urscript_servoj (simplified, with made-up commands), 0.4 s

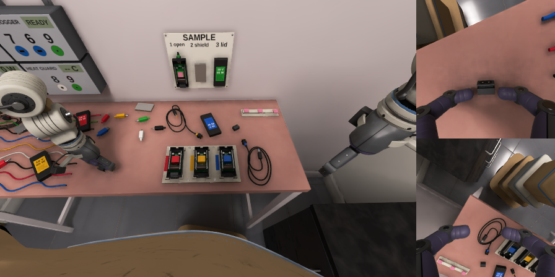R joints 134 35 -111 131 -71 30 55, 292 -232 207, 0 0 -100, -64 77 0, 42, tips 0 -30 131, 0 29 131. L joints 104 68 -126 120 -67 -7 40, 282 409 9, 0 0 -100, 16 99 0, 32, tips 0 25 130, 0 -24 131. Torso joints 604. Base. Head 9 54. Camera 88 13 527, 58 9 -81, 16 -99 0
right: servoj([2.3331, 0.6133, -1.9343, 2.2933, -1.2346, 0.5174, 0.9608])
right: rq_move(169)
right: set_thumb([0.000, -0.030, 0.131])
right: set_index([0.000, 0.029, 0.131])
left: servoj([1.8113, 1.1806, -2.1937, 2.0984, -1.1733, -0.1183, 0.7006])
left: rq_move(189)
left: set_thumb([0.000, 0.025, 0.130])
left: set_index([0.000, -0.024, 0.131])
set_torso([0.604])
set_base([0.000, 0.000, 0.0000])
set_head([0.1558, 0.9423])

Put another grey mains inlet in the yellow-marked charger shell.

left: servoj([1.8042, 1.1789, -2.1951, 2.0960, -1.1658, -0.1247, 0.6987])
left: rq_move(200)
left: set_thumb([0.000, 0.021, 0.130])
left: set_index([0.000, -0.019, 0.131])
